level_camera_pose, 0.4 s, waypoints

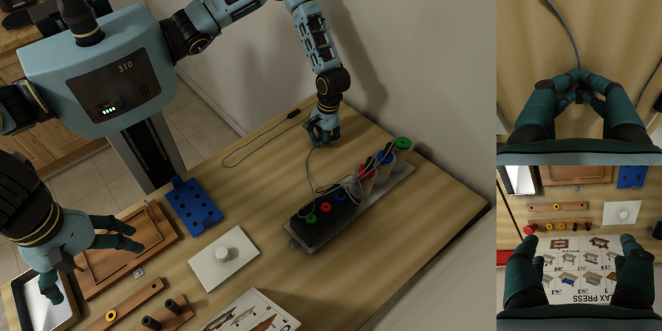R -283 460 164, 0 100 0, 82 0 57, 112, tips 19 -66 131, 19 66 131, -19 66 131, -19 -66 131. L 163 761 640, -5 100 -4, -64 0 77, 0, tips 18 4 131, 19 -4 132, -19 -10 130, -19 11 130. Base. Camera 776, -7 81 59, 100 9 0
R429615291500600500582500557112t500500500i500500500m500500500r500500500 L541690410495600496436500577000t500500500i500500500m500500500r500500500 B500500500

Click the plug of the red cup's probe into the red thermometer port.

L541688410495600497437500577000t501460461i500551431m500549445r500450444
